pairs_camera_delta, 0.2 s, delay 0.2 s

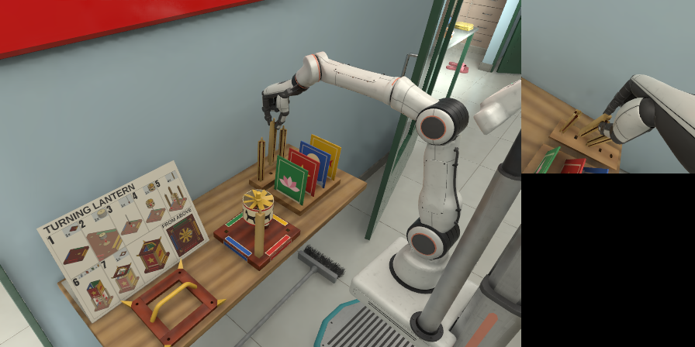R 48 -191 1366, -7 77 64, -72 -48 50, 6, tips 21 46 176, 23 81 178, 9 64 89, -14 60 79, -31 59 72. Base. Camera 948, 3 -79 -61

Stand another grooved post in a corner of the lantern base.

position x=+3 y=-66 z=-63 rotation rx=-0.1 ry=+0.1 rz=-0.1 grip=-6 thumb thumb_x=+2 thumb_y=+15 thumb_z=-4 index index_x=+2 index_y=-14 index_z=-5 middle middle_x=+0 middle_y=+0 middle_z=+0 ring ring_x=+0 ring_y=+0 ring_z=+0 little little_x=+1 little_y=+0 little_z=+1 | base forward=+0 left=+0 turn_left=+0.0
